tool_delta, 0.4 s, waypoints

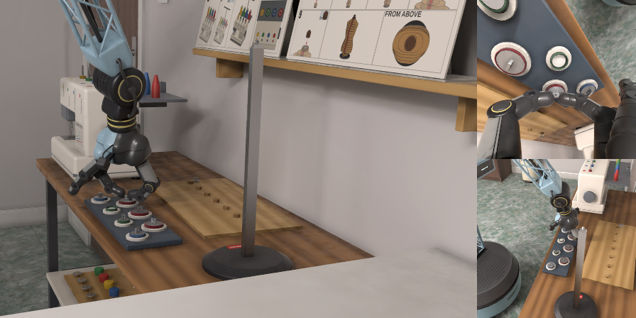R -232 385 1371, 0 94 33, -94 -11 31, 7, tips 0 -16 158, 30 116 164, 0 14 160, -30 116 164. Camera 418, 1 21 98, 100 -4 0

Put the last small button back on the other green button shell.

R498501494500500500505t500497500i500504497m500503500r500504496
